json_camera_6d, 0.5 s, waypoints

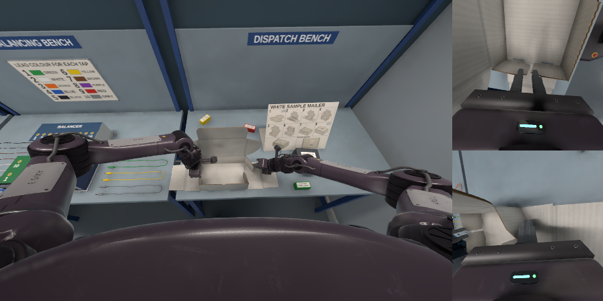R 154 86 833, -55 12 83, 82 26 51, 0. L -138 102 775, 0 38 92, 1 92 -38, 18. Base. Camera 793, 0 -53 -85
{"right": {"position": [0.154, 0.086, 0.833], "rotation": [0.153, -0.959, 0.239, 0.824, 0.257, 0.505], "gripper": 0.000}, "left": {"position": [-0.138, 0.102, 0.775], "rotation": [1.000, -0.010, 0.005, 0.012, 0.925, -0.381], "gripper": 0.018}, "base": [0.000, 0.000, 0.000]}

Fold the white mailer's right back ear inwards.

{"right": {"position": [0.072, 0.083, 0.832], "rotation": [0.129, -0.966, 0.223, 0.887, 0.213, 0.410], "gripper": 0.000}, "left": {"position": [-0.140, 0.111, 0.785], "rotation": [1.000, -0.010, 0.005, 0.012, 0.921, -0.390], "gripper": 0.020}, "base": [0.000, 0.000, 0.000]}
